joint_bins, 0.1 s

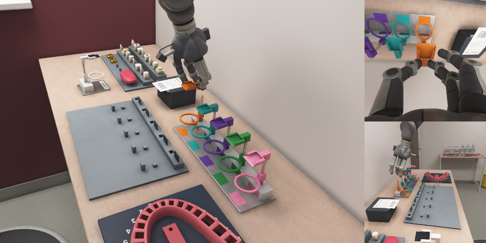R joints -14 48 17 87 -23 33 -96, 688 334 1048, 25 22 -94, -56 83 4, 9, tips 0 -19 176, 30 38 178, 0 13 178, -30 38 178. Torso joints 927. Base. Camera 722 -516 1463, -8 83 -56, 99 12 4

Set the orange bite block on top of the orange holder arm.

128 132 128 124 128 128 128 0 128 128 128 128 128 128 128 128 128 128 128 128 128 128 128 128
